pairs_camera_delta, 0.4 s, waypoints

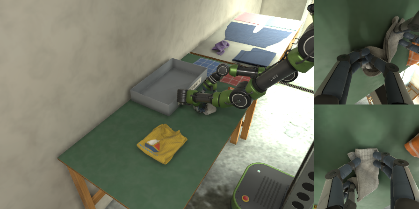R 335 -31 1598, 4 78 62, 99 -9 5, 28, tips 0 -22 145, 12 23 147, -12 23 147. L 283 32 1526, 38 56 74, 74 -66 12, 0, tips 0 5 144, 12 -1 145, -12 1 145. Base. Camera 1004, -4 -78 -62

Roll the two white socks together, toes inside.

R: position x=+1 y=+2 z=+2 rotation rx=+0.0 ry=+0.2 rz=-0.4 grip=-10 thumb thumb_x=+0 thumb_y=+5 thumb_z=+0 index index_x=+0 index_y=-7 index_z=+0 middle middle_x=+0 middle_y=-6 middle_z=+0 | L: position x=+1 y=+3 z=+2 rotation rx=-0.1 ry=+0.0 rz=+0.0 grip=+1 thumb thumb_x=+0 thumb_y=-11 thumb_z=-5 index index_x=+0 index_y=+6 index_z=-3 middle middle_x=+0 middle_y=+7 middle_z=-3 | base forward=+0 left=+0 turn_left=+0.0
